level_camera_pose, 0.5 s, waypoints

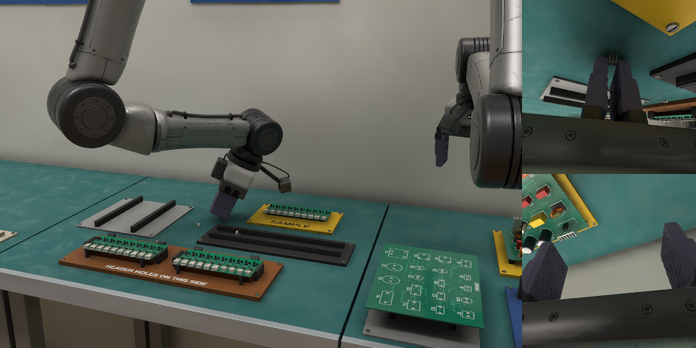R 364 234 868, 8 99 11, -83 0 56, 94. L -79 364 984, -43 90 -1, 3 1 -100, 8. Base. Camera 1186, 0 28 96, 100 0 0
R591558467508599511417500556094 L480591496457590499503501400008 B500500500

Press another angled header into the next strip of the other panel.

R591558467507599511417500555094 L481582485465593511471500404007
